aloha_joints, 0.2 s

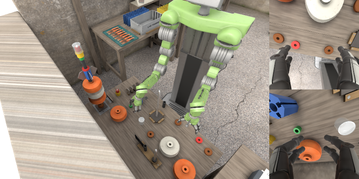R joints -8 -10 35 79 127 118 83, 503 -199 109, 18 -21 -96, 47 88 -10, 56, tips 18 -36 147, 18 36 146, -18 36 147, -18 -36 146. L joints 8 -36 64 81 54 -140 136, 390 243 158, 0 0 -100, 0 -100 0, 126, tips 18 74 147, 18 -74 147, -18 -74 147, -18 74 147. Torso joints 626. Base. Camera 1007 325 1235, -45 -45 -77, -65 75 -6
[0.146, -0.627, 1.113, 1.419, 0.945, -2.450, 2.371, 1.00, 0.018, 0.074, 0.147, 0.018, -0.074, 0.147, -0.018, -0.074, 0.147, -0.018, 0.074, 0.147, -0.134, -0.171, 0.615, 1.380, 2.217, 2.053, 1.452, 0.44, 0.018, -0.036, 0.147, 0.018, 0.036, 0.146, -0.018, 0.036, 0.147, -0.018, -0.036, 0.146, 0.626, 0.000, 0.000, 0.000]

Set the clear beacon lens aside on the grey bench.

[0.147, -0.628, 1.114, 1.419, 0.946, -2.450, 2.370, 1.00, 0.018, 0.074, 0.147, 0.018, -0.074, 0.147, -0.018, -0.074, 0.147, -0.018, 0.074, 0.147, -0.174, 0.004, 0.575, 1.186, 2.338, 2.115, 1.292, 0.45, 0.018, -0.036, 0.147, 0.018, 0.037, 0.147, -0.018, 0.036, 0.147, -0.018, -0.035, 0.147, 0.626, 0.000, 0.000, 0.000]
